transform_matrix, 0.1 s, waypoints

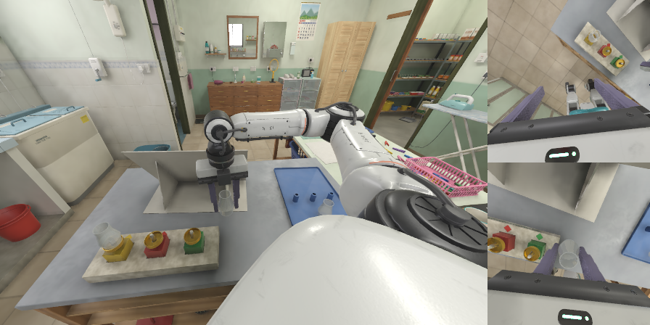R 382 -305 142, -1 0 -100, -63 -78 1, 52. L 426 112 392, 0 0 -100, 0 -100 0, 128. Base. Head -52 34. Camera 125 -69 540, 51 -65 -57, -78 -62 0
right matrix: 0.778 -0.628 -0.007 0.382 -0.628 -0.778 -0.003 -0.305 -0.003 0.007 -1.000 0.142; gripper: 0.052
left matrix: 1.000 0.001 0.002 0.426 0.001 -1.000 0.001 0.112 0.002 -0.001 -1.000 0.392; gripper: 0.128
base: 0.000 0.000 0.000
head: -0.901 0.601

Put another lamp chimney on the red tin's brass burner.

right matrix: 0.785 -0.619 -0.004 0.431 -0.619 -0.785 0.002 -0.218 -0.004 0.001 -1.000 0.154; gripper: 0.046
left matrix: 1.000 0.001 0.000 0.426 0.001 -1.000 -0.001 0.112 0.000 0.001 -1.000 0.391
head: -0.899 0.601
